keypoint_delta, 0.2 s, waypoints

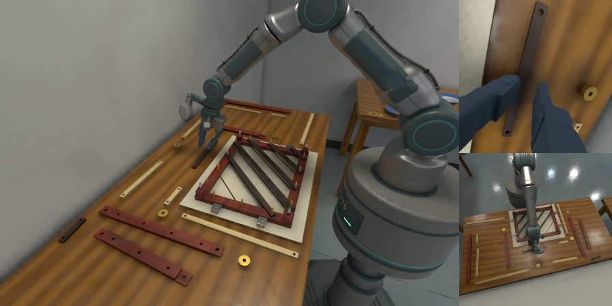R -98 527 848, -25 96 9, -90 -27 35, 21. Base. Camera 576, 1 56 83, 100 -2 0

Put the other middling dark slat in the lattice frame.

R501504500499499500500498500 B500500500
